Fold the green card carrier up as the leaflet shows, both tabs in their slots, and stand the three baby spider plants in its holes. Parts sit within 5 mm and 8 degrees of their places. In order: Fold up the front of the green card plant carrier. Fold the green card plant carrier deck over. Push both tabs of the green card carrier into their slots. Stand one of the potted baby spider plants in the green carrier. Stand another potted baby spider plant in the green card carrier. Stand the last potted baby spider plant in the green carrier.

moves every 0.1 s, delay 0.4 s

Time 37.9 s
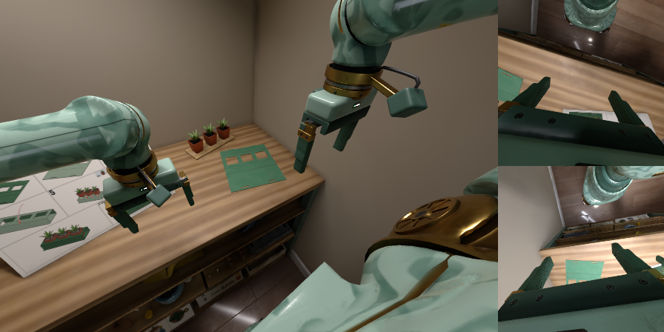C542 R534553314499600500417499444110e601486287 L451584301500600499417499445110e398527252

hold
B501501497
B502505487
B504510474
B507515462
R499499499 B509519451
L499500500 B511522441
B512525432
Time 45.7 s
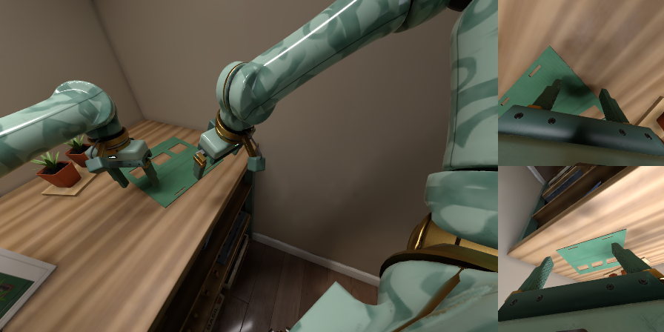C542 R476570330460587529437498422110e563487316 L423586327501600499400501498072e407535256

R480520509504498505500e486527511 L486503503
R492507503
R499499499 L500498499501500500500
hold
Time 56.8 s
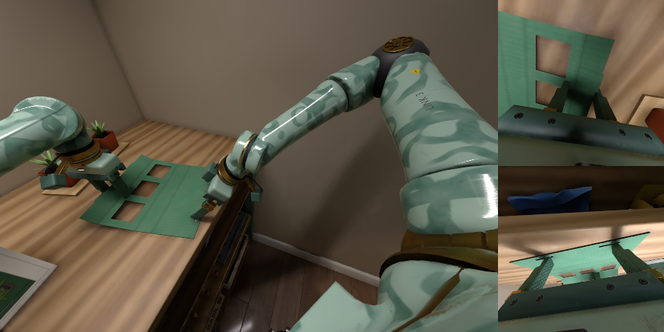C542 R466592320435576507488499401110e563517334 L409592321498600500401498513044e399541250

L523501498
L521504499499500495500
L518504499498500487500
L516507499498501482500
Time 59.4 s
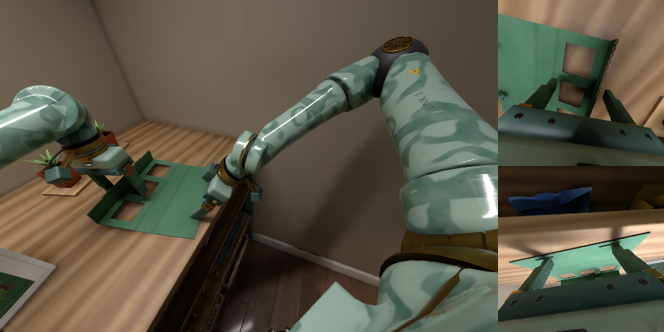C542 R466592320436576507488499401110e562517334 L419587320510600498401510513087e399539250

L513523498501500506500
L515512499502500515500
L514502499502500519500
L513499499502500518500
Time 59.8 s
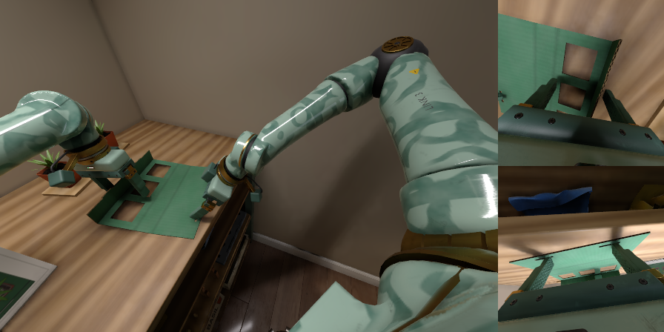C542 R465592320435576507488499401110e562517334 L420590319511599498402512513087e398540250

L512501499502500518500
L511504499502500518500
L511504499502500518500
L511503499502500517500
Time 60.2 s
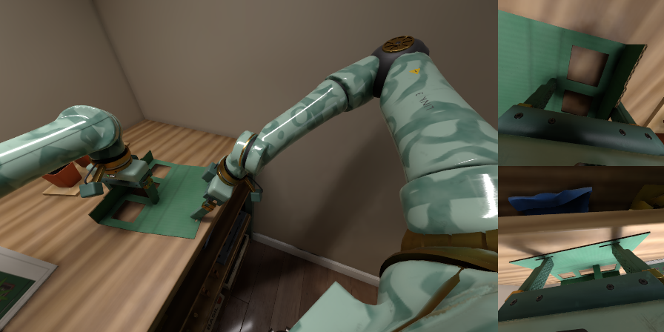C542 R466593320436576507488499401110e563517334 L423593319489599501401489513088e401540252

L516496499501500513500
L524489498500500508500
R498508501501501499500 L535485496499501497500
L540485495498501487500
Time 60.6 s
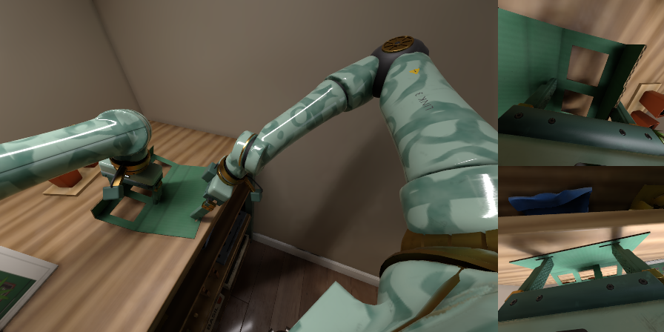C542 R466593321436576507488499401110e562517334 L424590319462592505408462512088e405534256

L538494496497501481500
L529502497497501479500
L503495500497501478500
L477480503497500478500
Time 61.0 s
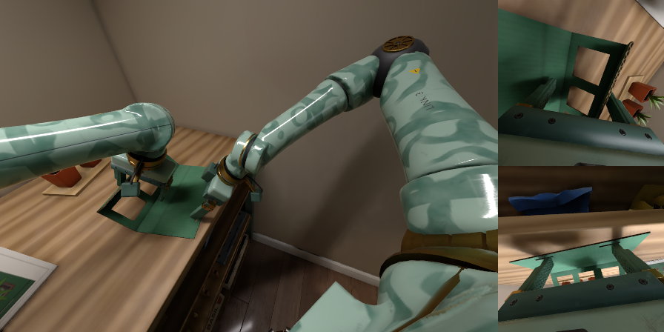C542 R466592320436576507488499401110e562517334 L432583318454589506412454511090e412526259

L465469505497500478500
L464465505497500479500
L465467505497500480500
L465477505497500480460
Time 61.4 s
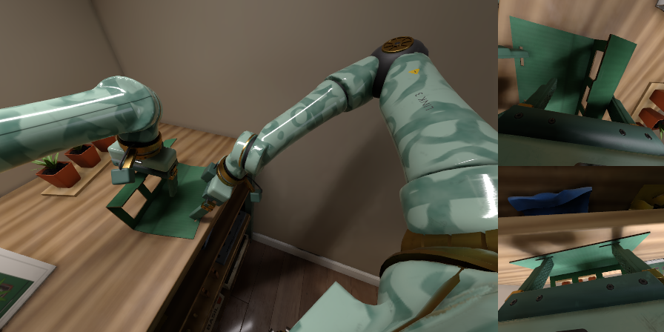C542 R465592320435576507488499401110e562517334 L439580317476597503404476513087e409526257

L465502505498500481460
L466525505498500483460
L478524503498500489500
L491510501
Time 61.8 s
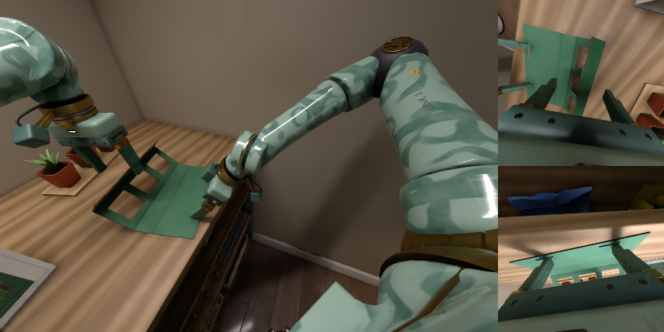C542 R466592320435576507488499401110e562518334 L423565319510599498401510513087e402525251

hold
L500501501500500500460
L500502501500500500460
L500501501500500500467
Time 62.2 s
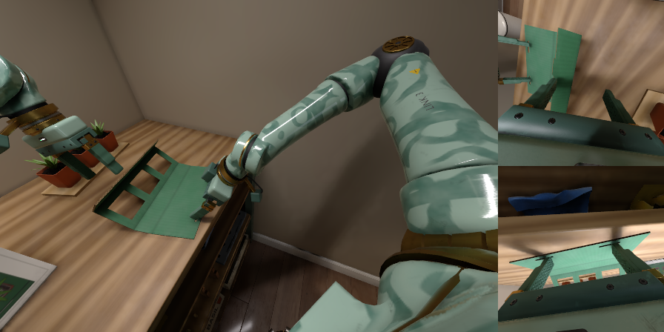C542 R466592320436576507488499401110e563517334 L412571320531595496406531513086e402531252

hold
hold
L499501500
hold
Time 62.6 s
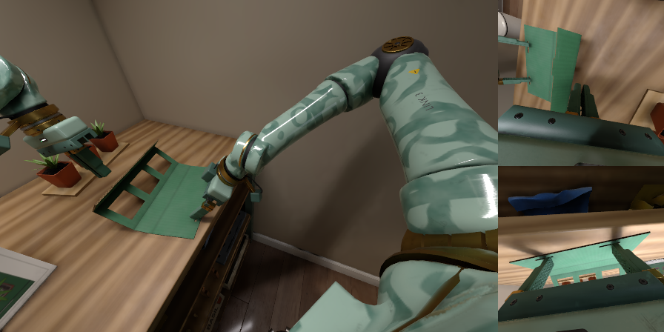C542 R466592320435576507488499401110e562517334 L412571320530595496406531513000e402532252

L500503500
L503514500500499499500
L507527500500499498500
L511531499
L515525498
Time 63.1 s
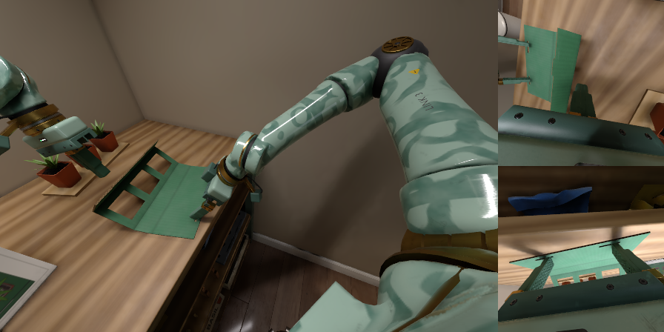C542 R466592320435576507488499401110e562518334 L412571320530595496406531513000e401532252

L521508497499500497500
L526492497499500495500
L529483497500501495500
L531484497
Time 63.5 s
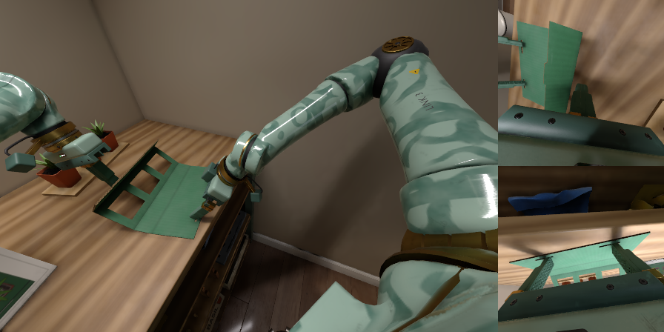C542 R466592320435576507488499401110e563517334 L416581320532595496406532512000e399537251

L531489497
L532494497
L530501497
L528506497
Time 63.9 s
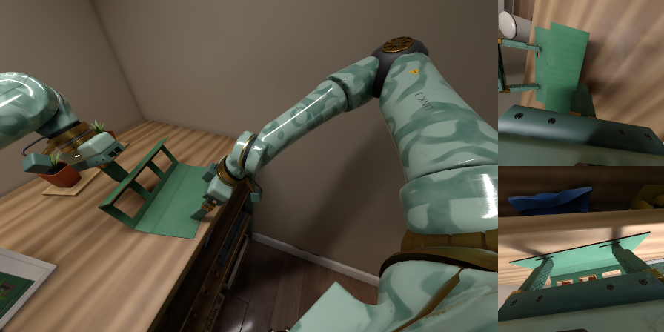C542 R466592320435576507488499401110e562518334 L426579319536593495408537512000e399538250

L527507497500500501500
L526505497500500502500
L526505497500500503500
L524506497500500503500
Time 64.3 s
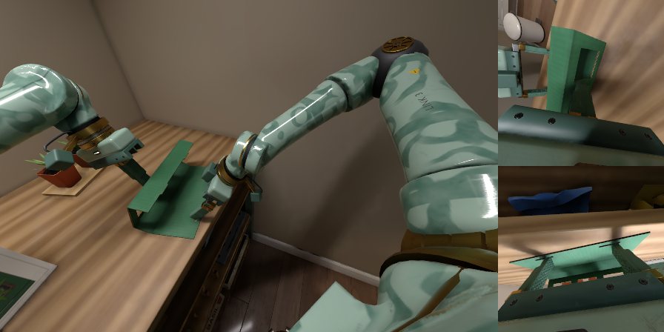C542 R466592320435576507488499401110e562518334 L438575317537593495408537512000e400536251

L515504499
L505502500
hold
hold
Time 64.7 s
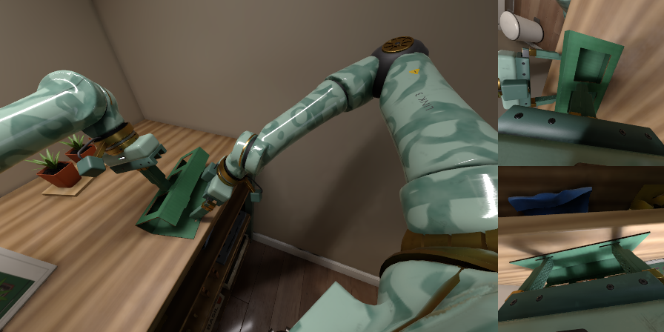C542 R466592320435576507488499401110e563517334 L449578316534594496407534512000e402537253

L501501500499500492500
L502501500498500486500
L504501500498500488500
L506500500
L505500500500500498500
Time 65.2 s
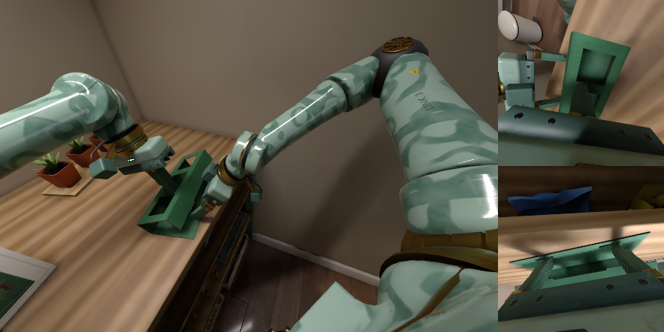C542 R466592320435576507488499401110e562518334 L453579315532595496406532512000e403537254

hold
hold
R502502501 L501502500500500502500
R508496500501500499500 L502503500501500505500
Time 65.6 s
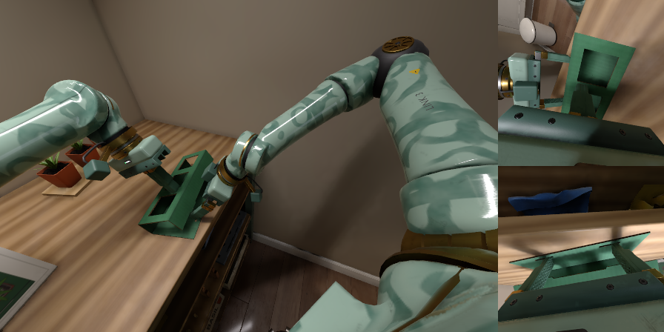C542 R466592320435576507488499401110e563517334 L455578315545589494412545511000e402541253

R519490500502500503500 L505505500501500509500
R528486500502500507500 L507505499501500512500
R524493501501500508500 L509506499502500515500
R512502502501500507500 L509508499502500515500
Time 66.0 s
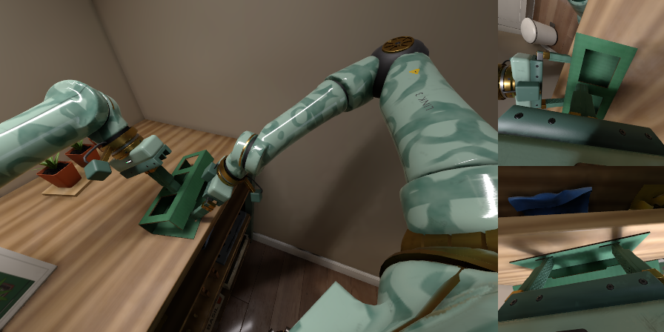C542 R466592320436576507488499401110e563517333 L455578315545589494412545511000e402540253

R501508502501500505500 L506508499502500513500
R496509501500500503500 L504506499502500511500
R491507501500500502500 L503504499501500508500
R487504501e482498505 L503503499500500505500
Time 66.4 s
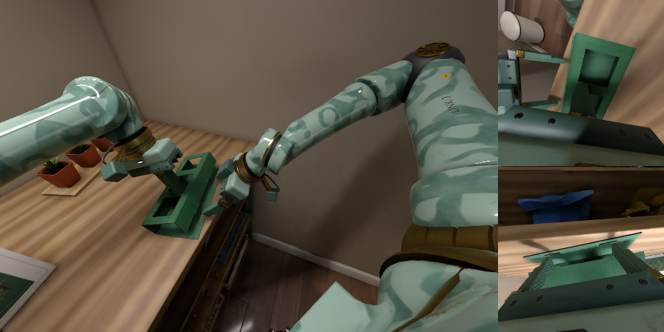C542 R474589320431572509488500401110e577520331 L457580314533594495407533512000e405536255

R488503502
R490504502 L500502500
hold
L500501500
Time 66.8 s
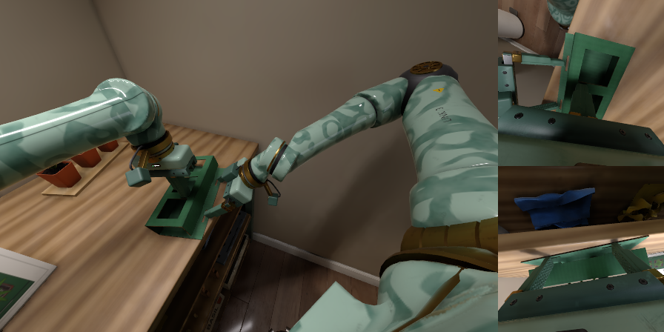C542 R475592321427567509488500401110e579526331 L460582314516599498402516513000e409533257

hold
hold
L490501501501500504500
L479502503501500508540
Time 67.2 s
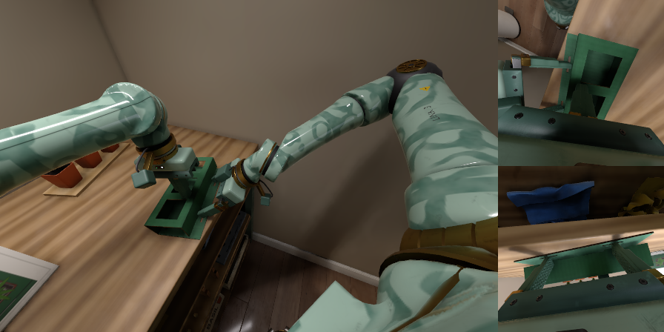C542 R470593322426567508488499401110e574525333 L460584315513599498402513513000e410533258

L474502503501500508540
L476502503501499504540e492503497
L486501502500500501540
L494502501500500499536
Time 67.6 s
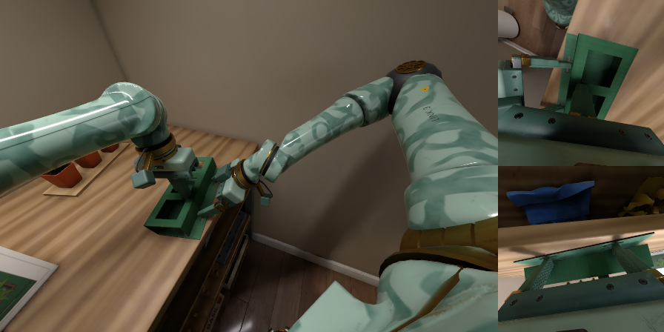C542 R470593322426566509488499401110e574526333 L459584315511599498401511513000e410533258

R505498501 L500502500499500495500
R510494500 L501504500499500490500
R513495500 L500505500499500487500
R513500498 L500504500499499487500
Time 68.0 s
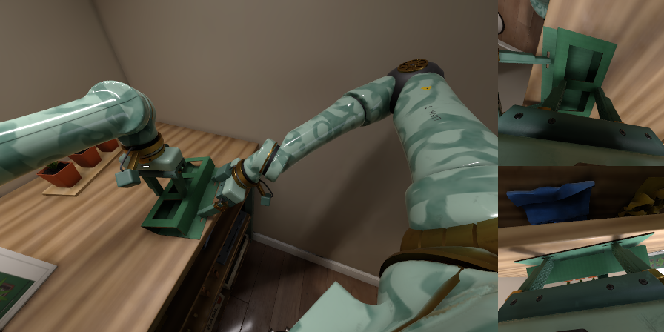C542 R470592321426566509488500401110e575525333 L450584315504600499401504513069e407532256

R508505499 L500503499499499492500
R502507500 L500502499499500497500
R499505500
L500501500
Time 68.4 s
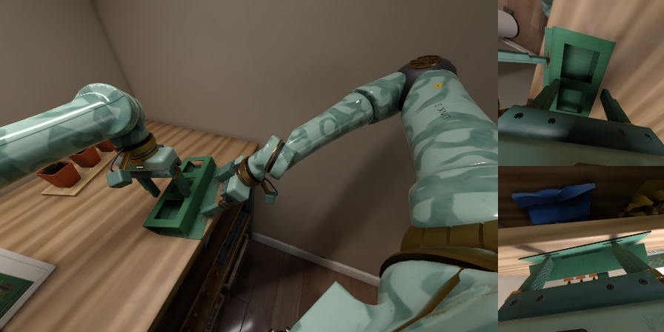C542 R473590321426567509488500401110e578523331 L450584315514599498402515513076e405536254

hold
hold
R498503499 L501502499500500498494
R497504499 L502503499500501496500
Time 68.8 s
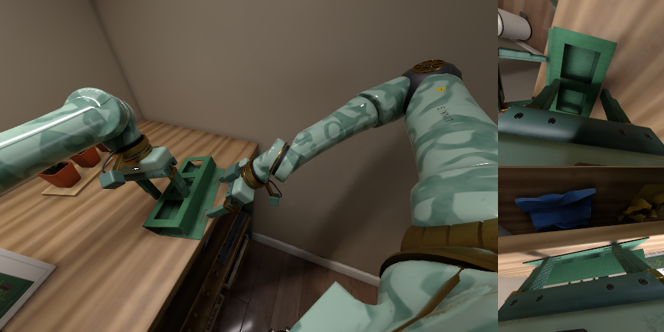C542 R475592321426567509488500401110e580525331 L450585315525597497404525512076e403538253

R495504499 L501501499
R492504499 L500499499500500501500
R488504500 L500497499500500504500
R486504502 L499498500501500505500
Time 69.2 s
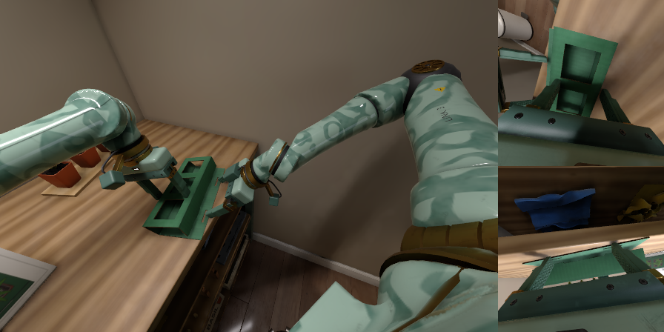C542 R475592321426567508488499401109e579525331 L451586315526596496404527512071e403539253

R487506503 L501499501501500504500
R488507503e482501505 L502500501500500503500
R490507502e484497504 L503501501500500502500
R495506501e490497503 L503500500
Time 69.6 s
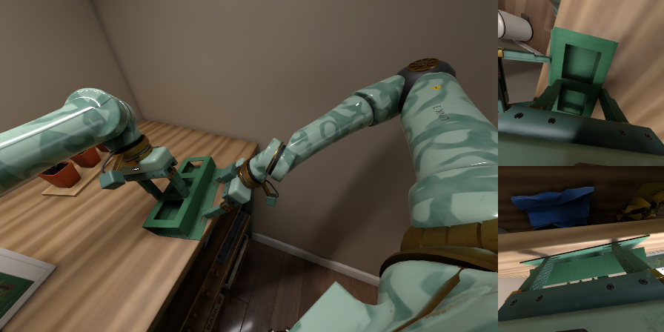C542 R473592321426567508489499401110e578525332 L451585315524597496404525513071e403539254

R497504501501501499500e492499502
hold
L502500500
hold
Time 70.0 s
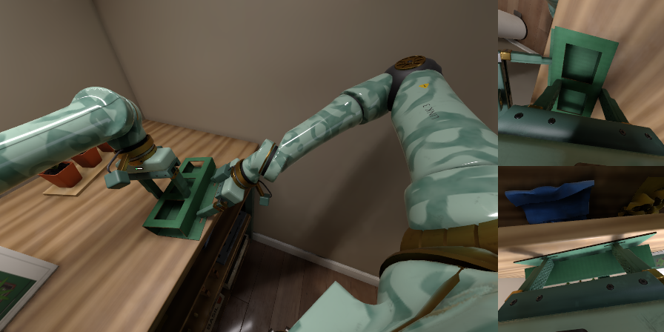C542 R469592321426567508488499401110e573524333 L451585315520598497403520513071e404537254

hold
hold
R500500500
R502496499
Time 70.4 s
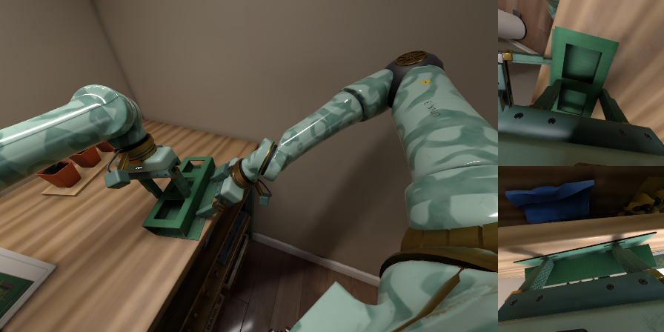C542 R469592321426567508488499401110e572522333 L452584315520598497403520513071e404537254

R505493498 L501501500500500500500
R507493498 L501500499
R512497499
R515501498
R510505498
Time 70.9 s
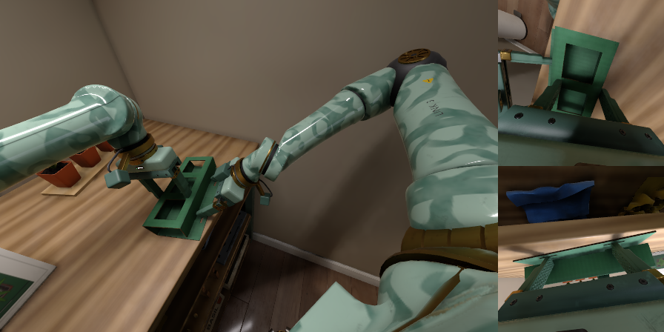C542 R470591321426567509488500401110e572521332 L452584315520598497403521513071e405537254

R502508499
R498507500
hold
R500500499 L500499499
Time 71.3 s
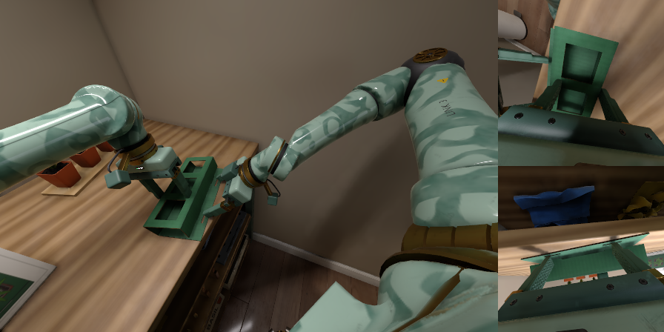C542 R475590320426567509488500401110e577521331 L452584315520598497403520513071e404537254

hold
hold
R500500500 L501501500
hold
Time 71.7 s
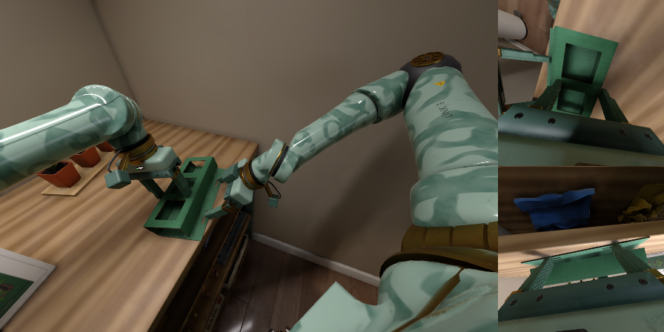C542 R475592320426567509488500401110e578522331 L452584315520598497403520513071e404537254

R501501500 L500501500500500499504
R502502500 L499501500
L499503500500500496500
R501503500 L500504499499500492500
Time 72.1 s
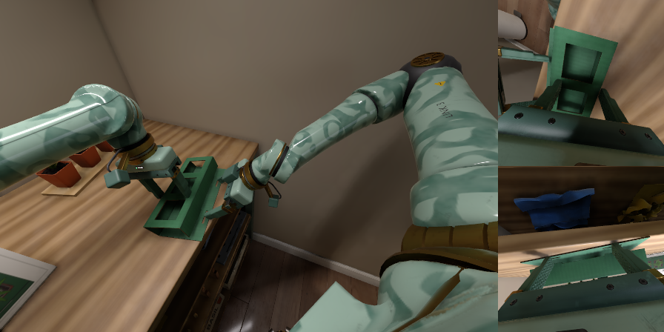C542 R475592320426567509488500401110e578522331 L452584315520598497403520513070e404536254

R501504500 L501503499499500492495
L503501499500501497500
L506499499500500503500
L509498499501500506500
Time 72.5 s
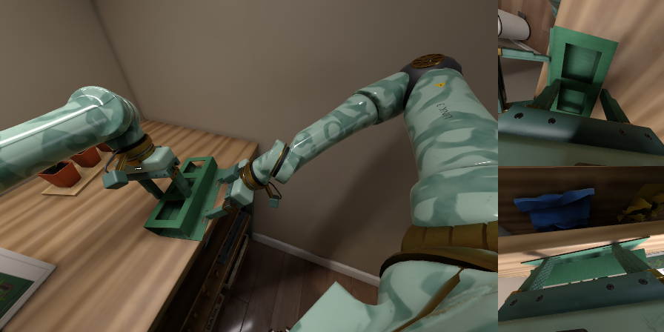C542 R475592320426567509487500401110e578523331 L452585315525597497404525513074e404538254

L511498498501500506500
L512499498500500505500
L512499498500501504500
L512500498
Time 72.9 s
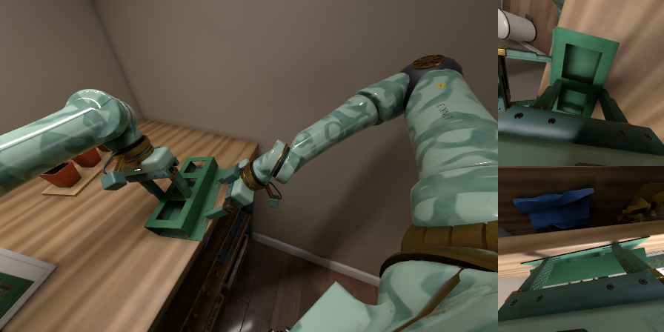C542 R475592320426566509487499401110e579523331 L453585315528596496405528512070e403539254

L511500498500500501500
L507501499500500500500
hold
hold
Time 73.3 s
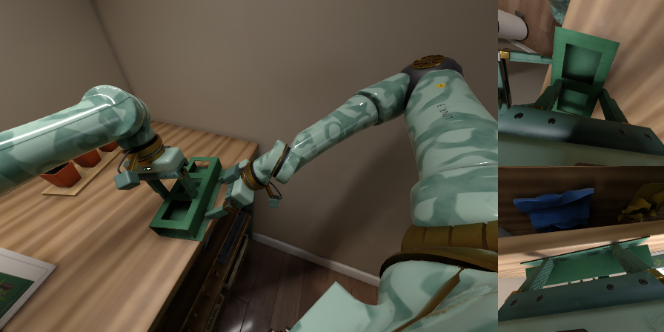C542 R475592320426566509488499401110e579523331 L456584314520598497403520513070e406536255

hold
R498503501501500506500 L504500499
R499503501502500511500 L505500499
R500503501502501508500 L506500500
R500504501501501503500
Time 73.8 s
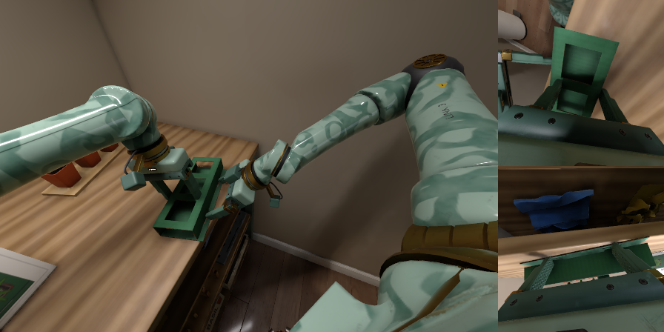C542 R476592320426567508488499401110e579523331 L458584314518598497403519513070e407536256

hold
hold
L502501499500500501500
L502502499500500503500
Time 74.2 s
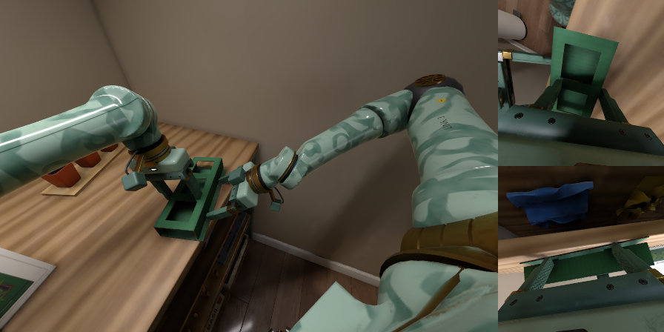C542 R476592320419558509488499401110e584531330 L459584314518598497403519513070e407536256

L502503499500500503500
L502503499500500502500
L502504500500500501500
L502506500500500501500
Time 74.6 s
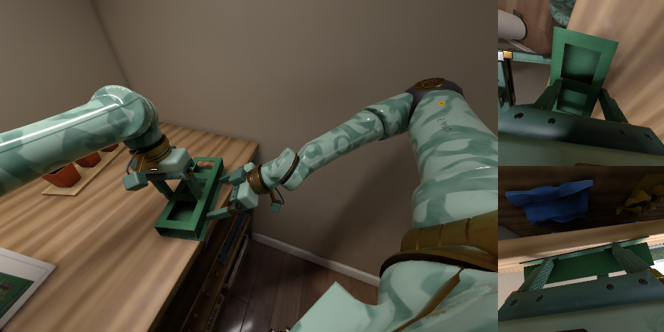C542 R476592320419557509488499401110e585532330 L459584314518598498402518513070e407535257

L502508500500500502500
L502511499
hold
L502510499
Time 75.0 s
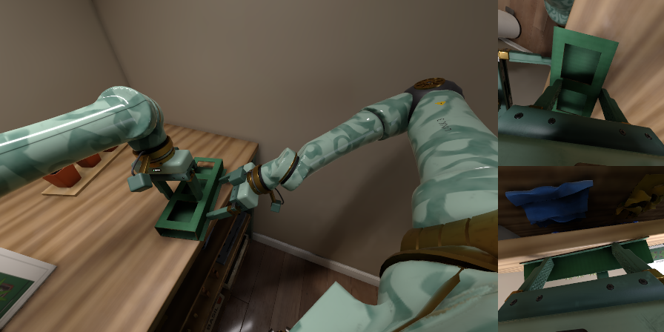C542 R476592320419557509488499401110e585532330 L459585314514599498402514513070e408535257

L502504499499501496500
L502497500498501491500
L500495500499500492500
L498497500500500496500
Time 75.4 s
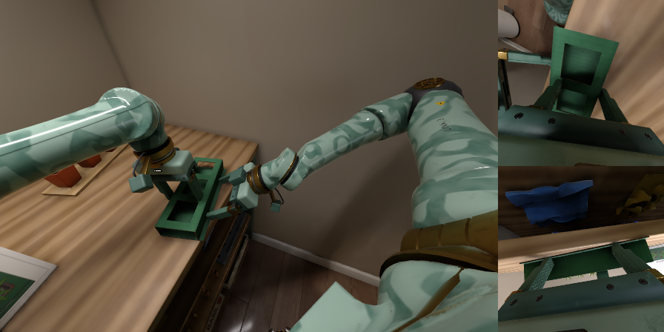C542 R476592320419557509488499401110e585532330 L459585314513599499402513513070e408535257

L497499500
hold
hold
hold
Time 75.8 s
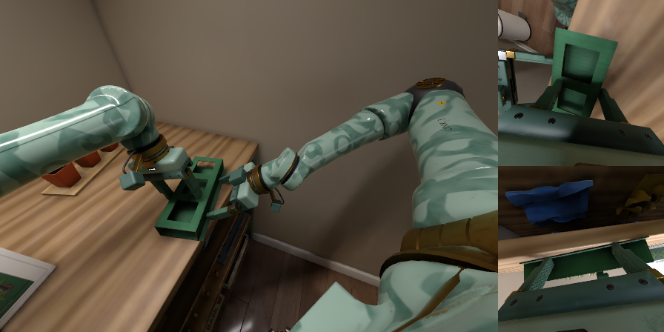C542 R476592320419557509488499401110e585532330 L459584314522597497403522513069e406536256

hold
hold
L501500500
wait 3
R506495500500500494500 L497494501
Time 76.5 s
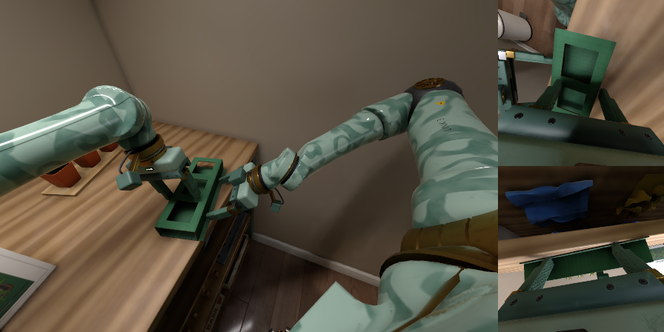C542 R476592320419557509488499401110e585532330 L458584314523597497404523513069e406537256

R514487499499500489500e496457494 L494487501e500495500
R519480497499500487500e496444488 L493477500e499486498
R519480497499500487500e495445484 L494472499
R512487499500500491500e496464488 L496480500
R505495500e496484494 L498493500
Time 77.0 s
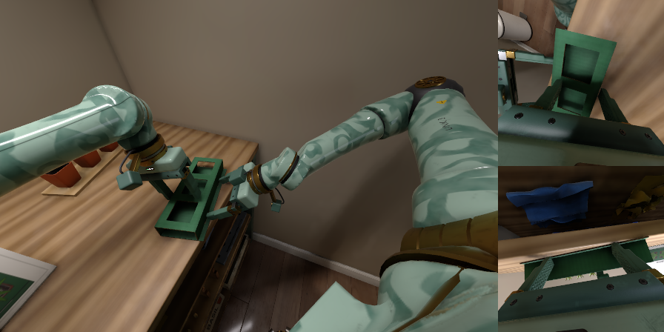C542 R476592320419558509488499401110e585529329 L459584314523597497404523513069e406536255

R501500500
hold
hold
hold
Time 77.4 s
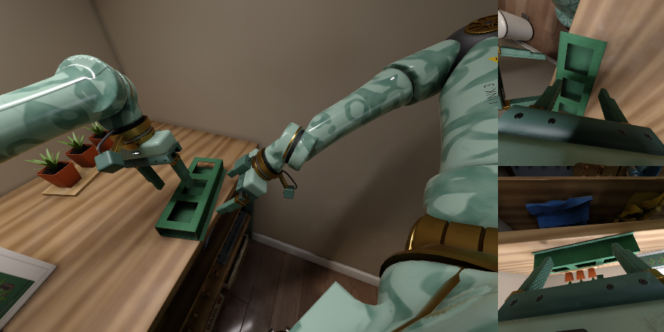C542 R483584319430571508488500401110e584510324 L456574314523597497404523513069e406530255

L501500499
R500500500
hold
hold
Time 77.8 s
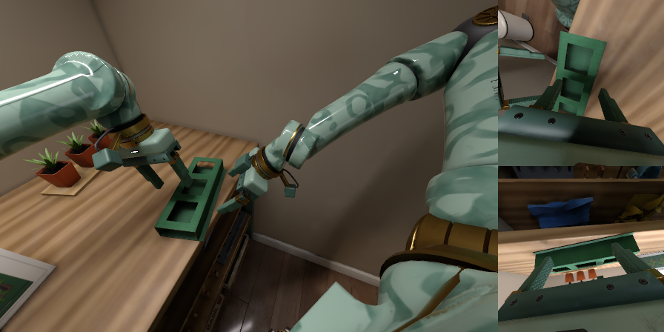C542 R484584319431572508488500401110e583508324 L456574314523597497404523513069e406530255

L490506484497506504500
R499500500 L480512469494512508500
L470513463493515510500
L464511463492515510500
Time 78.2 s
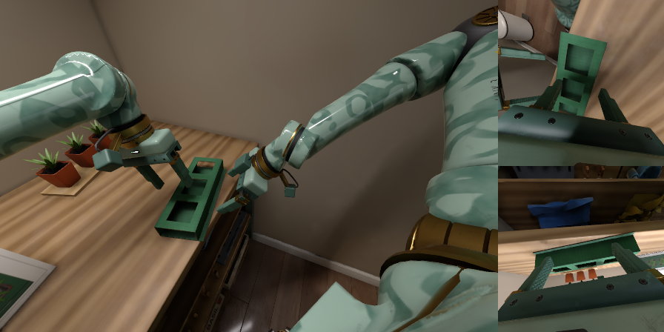C542 R484584319431572508488500401110e583508324 L456574314523597497404523513069e406530254

L458509464492515510500
L454507465492515509500
L452504466493514509500
R499500499 L454502468493513509500
